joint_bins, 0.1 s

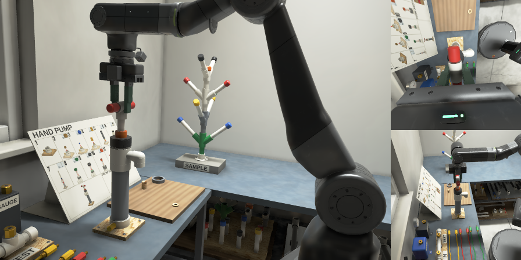R joints -27 36 53 0 91 89, 601 199 359, -1 0 -100, -89 -46 0, 28. Torso joints 470. Base. Camera -146 614 476, 72 -67 -20, -67 -74 6

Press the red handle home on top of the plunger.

128 128 129 128 127 128 3 128 128 128 128
